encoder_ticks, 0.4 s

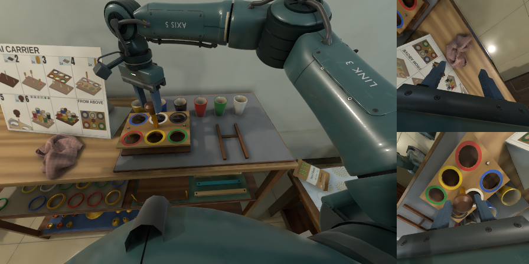R joints 108 4 -98 69 -71 89 -71, 498 29 947, 1 1 -100, 71 71 1, 48. L joints 103 66 -72 96 -82 111 -119, 444 367 1036, 12 -6 -99, -48 87 -11, 70. Torso joints 282. Base. Head -14 46. Camera 107 -20 1211, 67 -17 -72, -25 -97 0
3274,2097,928,2837,1238,3066,1235,48,3219,2799,1226,3135,1119,3313,699,70,282,0,0,2048,1886,2570

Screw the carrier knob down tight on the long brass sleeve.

3246,2104,972,2842,1197,3090,684,48,3220,2799,1226,3135,1119,3313,700,70,282,0,0,2048,1887,2570
